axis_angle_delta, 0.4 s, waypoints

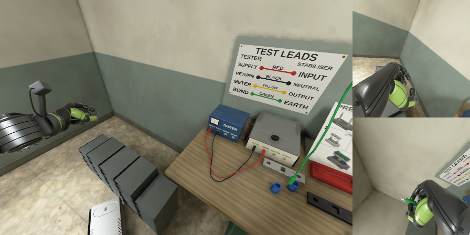R 379 -263 777, 41 87 27, 91 -42 0, 2, tips 18 34 107, 19 56 108, 7 45 62, -10 43 56, -22 41 51. L 497 328 315, 66 -55 -50, -64 -77 -1, 12, tips 17 -28 106, 17 -67 108, 6 -43 74, -10 -40 66, -21 -39 60. Base. Camera 108 8 602, 80 7 -59, 9 -100 0

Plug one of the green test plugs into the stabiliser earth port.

right position: 0.2 0.3 0.0; rotation: -0.78 0.48 0.40 0.1; gripper: 0.0; thumb: 0.1 0.5 -0.2; index: 0.2 -0.6 -0.3; middle: 0.0 -0.1 0.1; ring: 0.0 0.0 0.0; little: 0.0 0.0 0.0
left position: 0.1 0.2 -0.1; rotation: -0.35 0.60 0.72 0.1; gripper: 1.3; thumb: 0.0 0.0 0.0; index: 0.0 0.0 0.0; middle: 0.0 0.0 0.0; ring: 0.0 0.0 0.0; little: 0.0 0.0 0.0
base: 0.0 0.0 0.0
